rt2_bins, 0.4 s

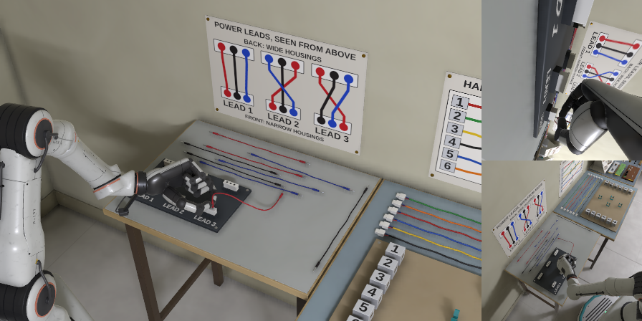R 605 60 834, 37 -86 -36, 92 38 4, 0, tips 23 56 154, 26 76 158, 9 64 88, -14 62 79, -32 60 72. Base. Camera -66 -1007 2030, 45 62 -64, 78 -62 -6

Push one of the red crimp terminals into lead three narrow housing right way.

0 126 127 125 128 127 128 255 128 128 128 128 128 128 128 128 128 128 128 128 128 128 128 128 128 128
